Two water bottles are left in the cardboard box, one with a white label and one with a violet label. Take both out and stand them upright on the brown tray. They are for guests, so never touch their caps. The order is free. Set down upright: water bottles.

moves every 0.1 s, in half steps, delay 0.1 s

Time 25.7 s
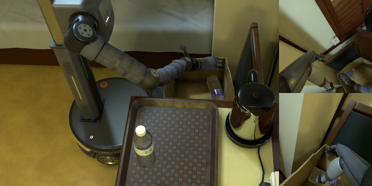C553 R551890571523592532594471516087t515495624i521597625m504598625r487598622l473598606e476812496 L538747548500600500401500514096t515512623i521394624m504394625r487393622l472396602e499720629

hold
R500504500 L500504500
R500516500e502516501 L500516500e500516500
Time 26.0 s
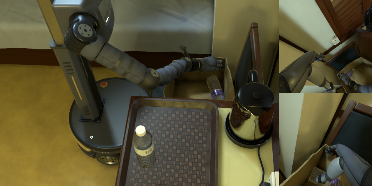C553 R551890571523592532594471516087t515495624i521597625m504598625r487598622l473598606e476812497 L538747548500600500401500514096t515512623i521394624m504394625r487393622l472396602e499720629

R500532500e501532498 L500532500e500534500
R500546500e499544502 L500546500e502544501
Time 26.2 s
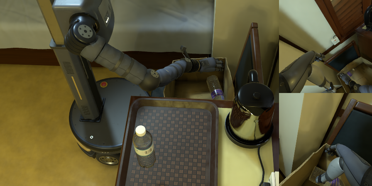C553 R551892571523592532594471516087t515495624i521597625m504598625r487598622l473598606e476813497 L538749548500600500401500514096t515512623i521394624m504394625r487393622l472396602e500721629

R501550498e497546505 L500550500e502544501
R500546500e498546503 L500546500e500542503
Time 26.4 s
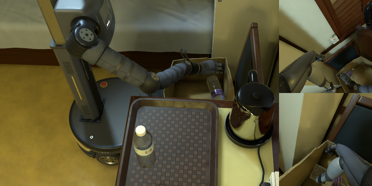C553 R552896571523592531594471516087t515495624i521597625m504598625r487598622l473598606e476818497 L538753548500600500401500514096t515512623i521394624m504394625r487393622l472396602e500726629

R499540502e500542500 L500540500e500540500
R497538500e501538498 L500536500e500540500
